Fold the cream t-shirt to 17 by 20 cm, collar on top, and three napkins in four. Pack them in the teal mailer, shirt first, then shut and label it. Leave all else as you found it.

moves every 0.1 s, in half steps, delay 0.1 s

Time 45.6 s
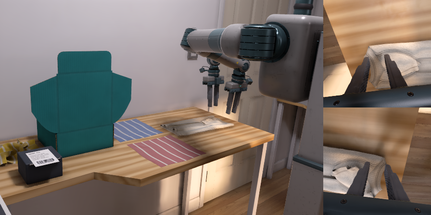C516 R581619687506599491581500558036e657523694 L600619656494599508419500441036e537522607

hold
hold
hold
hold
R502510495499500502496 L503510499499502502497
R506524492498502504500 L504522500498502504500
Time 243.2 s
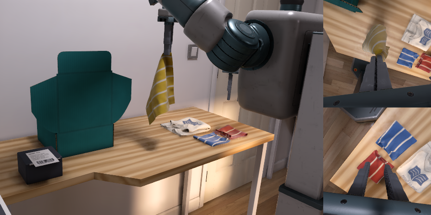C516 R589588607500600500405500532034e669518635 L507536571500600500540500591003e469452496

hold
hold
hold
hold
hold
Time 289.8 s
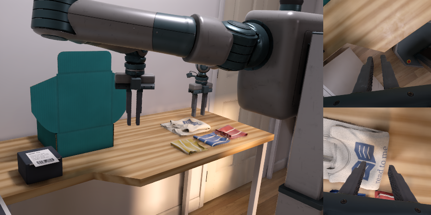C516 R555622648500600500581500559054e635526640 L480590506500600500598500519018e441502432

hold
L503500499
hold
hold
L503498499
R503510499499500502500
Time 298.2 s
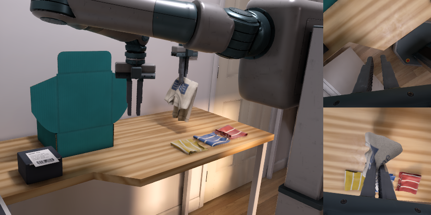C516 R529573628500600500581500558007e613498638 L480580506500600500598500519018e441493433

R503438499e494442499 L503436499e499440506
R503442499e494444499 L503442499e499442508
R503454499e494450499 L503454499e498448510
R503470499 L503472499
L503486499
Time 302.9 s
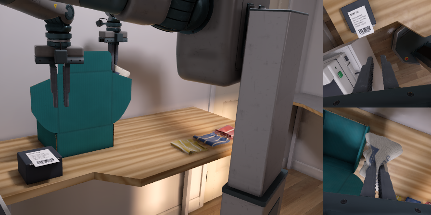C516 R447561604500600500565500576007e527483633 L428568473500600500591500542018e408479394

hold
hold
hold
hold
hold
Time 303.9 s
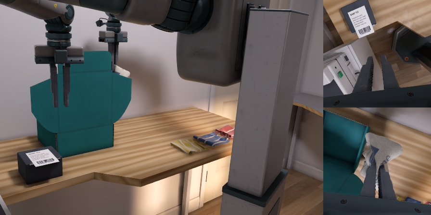C516 R447561604500600500565500576007e527483633 L428568473500600500591500542018e408479394

hold
hold
hold
hold
hold
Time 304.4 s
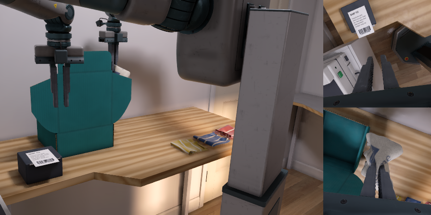C516 R447561604500600500565500576007e527483633 L428568473500600500591500542018e408479394

hold
hold
hold
hold
hold
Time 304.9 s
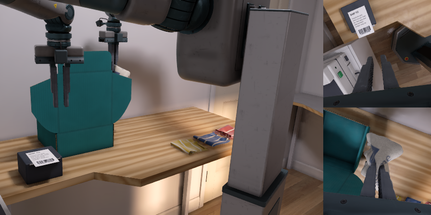C516 R447561604500600500565500576007e527483633 L428568473500600500591500542018e408479394

hold
hold
hold
hold
hold
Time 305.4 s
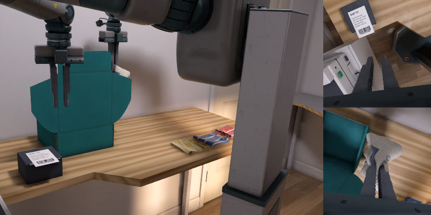C516 R447561604500600500565500576007e527483633 L428568473500600500591500542018e408479394

hold
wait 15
R500478496499502502500
R496456489498504504500
R484438473496508505500
R470434458495510506500
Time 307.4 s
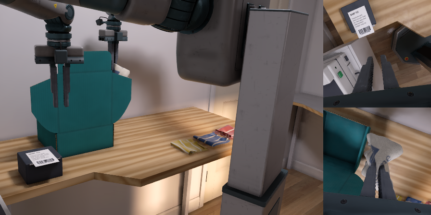C516 R447559603499600499566501575007e527482633 L428568474500600500591500542018e408479394

R454444440492514508500
R441460430491516509500
R434476422491516509500
R429486423491514509500
R429496424491512509500
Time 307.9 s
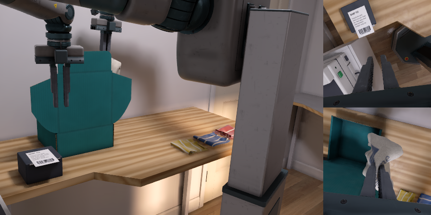C516 R437549592494600495573508568007e520478629 L428568473500600500591500542018e408479394

R428504426491512511500
R428512426491510511500e443518461
R427518428491510511500e442520459
R428524431491506511500e441524456
R428530435491504509500
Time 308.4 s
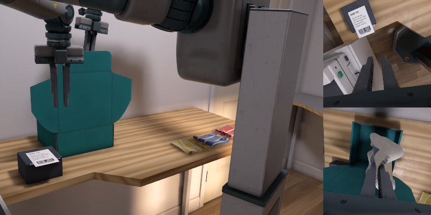C516 R422550577487599490577516561007e508481621 L428568473500600500591500542018e408479394

R429540438493502510500
R433546439493500510500
R434550442493500510500
R438554444493500510500
R437556445493500510500
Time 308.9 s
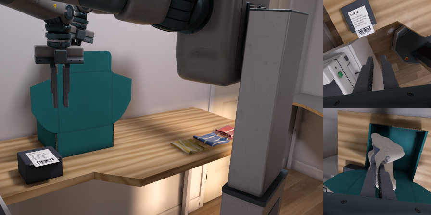C516 R407558564482597485577524559007e496487612 L428568473500600500591500542018e408479394

R440560447496500509500
R444564449497500507500
R452570456497500507500
R465564467
R479552479
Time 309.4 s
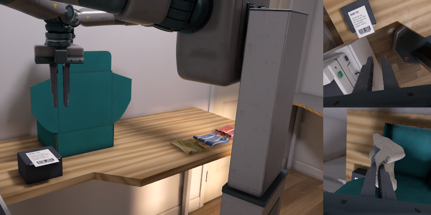C516 R394571553477596482576529559007e487497601 L428568473500600500591500542018e408479394

R491532490
hold
hold
hold
hold
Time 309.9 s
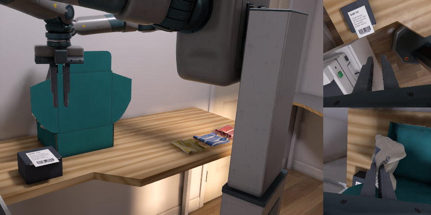C516 R391579551476595481575531558007e485502598 L428568473500600500591500542018e407478394

hold
hold
hold
hold
hold
hold
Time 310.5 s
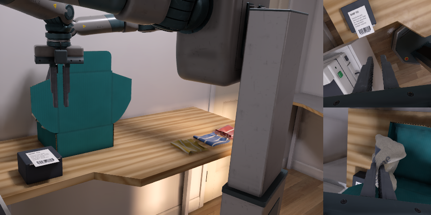C516 R391579551476595481575531558007e485502598 L428568473500600500591500542018e408479394

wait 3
R504512500
R505528502499500502500
R517540510498500504500
R528540521495500506500
R543528532494500508500
R555520540494500508500
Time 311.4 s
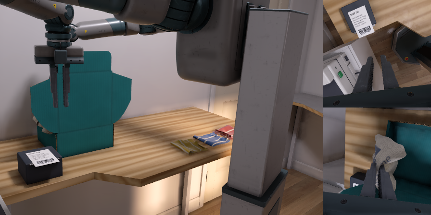C516 R393584552475595481575532558007e487505600 L428568473500600500591500542018e407479394

R559512544494500508500
R559512544495500506500
R559514544496500505500
R559518544496500505500
R559522544e552514545
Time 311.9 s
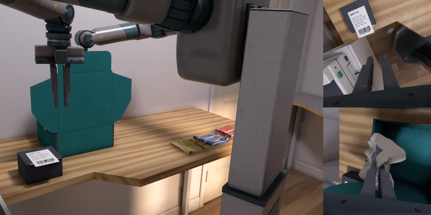C516 R403588560470593477573538557007e499509613 L428568473500600500591500542018e408479394

R559526544497500503500e555510544
R556532542e547512536
R555538540498500499500e544522529
R550546535502500496500e533524519
R545552531503500493500
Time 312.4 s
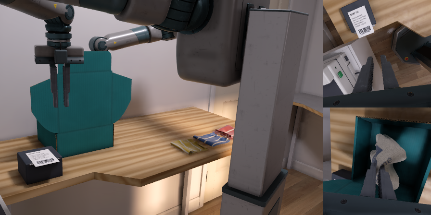C516 R414594569468592476573540556007e510511622 L428568473500600500591500542018e408479394

R537562525507500490500
R529566519509500489500
R518570513511500485500
R514572508514500484500
R509562504511500485500
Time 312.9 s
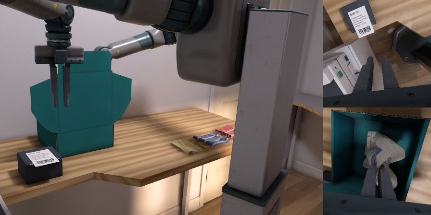C516 R421607574475595480575532558007e512516622 L428568473500600500591500542018e408479394

R507548503509500489500
R505528502
R506514501503500497500
hold
hold
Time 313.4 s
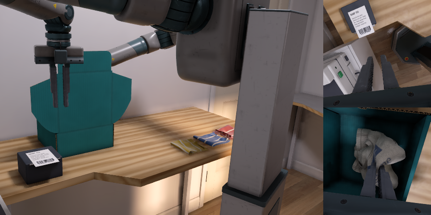C516 R422616575482597486577523559007e507520617 L428568473500600500591500542018e408479394

hold
hold
R495484496
R489468491499500502500
R478452481498500504500
R472444474498500505500
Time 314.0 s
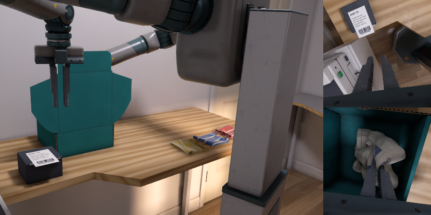C516 R421615574482597486577523559007e506519617 L428568473500600500591500542018e408479394

R465442467496500505500
R459444464496500505500
R456448461496500505500
R454452460
R451458458498500505500
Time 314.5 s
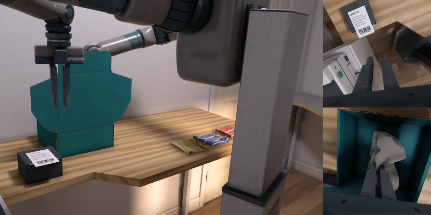C516 R414604568479596484576526559007e502515614 L428568473500600500591500542018e408479394

R447466457498500505500e457486459
R444478453498500505500
R443490455
R452498461497500503500
R463504470
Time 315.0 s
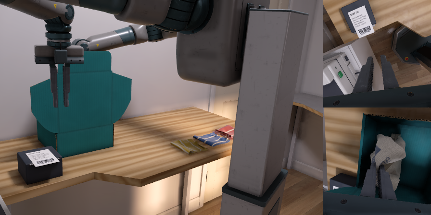C516 R402598559477596482576529559007e493512606 L428568473500600500591500542018e408479394

R480504482498500504500
hold
R501498498
hold
hold
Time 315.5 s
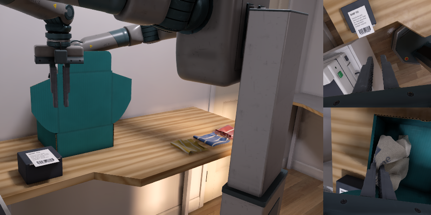C516 R397599555476595481575531558007e490514601 L428568473500600500591500542018e408479394

hold
hold
R504510502502500496500
R507524503505500494500
R513538506509500489500
R519546511510500487500
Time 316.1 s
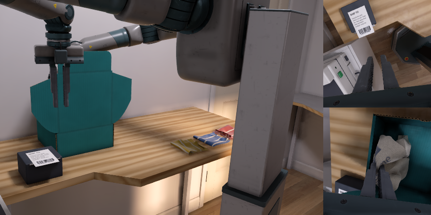C516 R397601555477596482576529559007e489514600 L428568473500600500591500542018e408479394

R527546519511500485500
R536544527511500485500
R542542530513500486500
R543540530513502486500
R543538530512502488500
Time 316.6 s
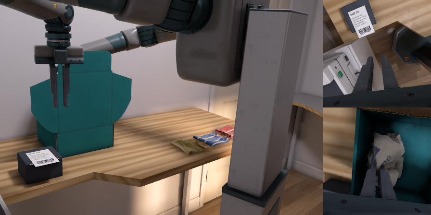C516 R402610559487599489578517560007e487517596 L428568473500600500591500542018e408479394

R541538531510500487500
R536532527509500489500
R528524521506500492500
R519512511504500495500
hold
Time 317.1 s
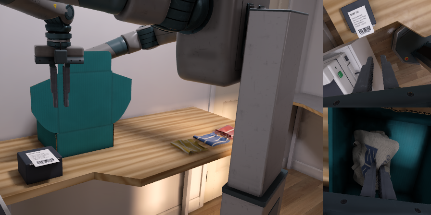C516 R409618565495600496579506561007e488520596 L428568473500600500591500542018e408479394

hold
hold
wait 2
R499478497497500503500
R494456493495500506500
R487430490491500509500
